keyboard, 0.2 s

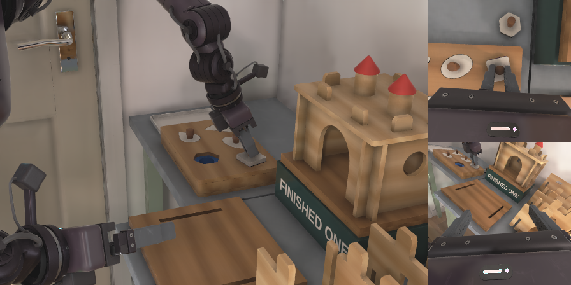R -98 442 644, 62 30 73, 77 -43 -48, 110. L 83 562 1142, 40 91 14, 31 1 -95, 17. Base. Camera 629, 1 43 90, 100 -1 0

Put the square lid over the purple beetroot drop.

L> f5 x4
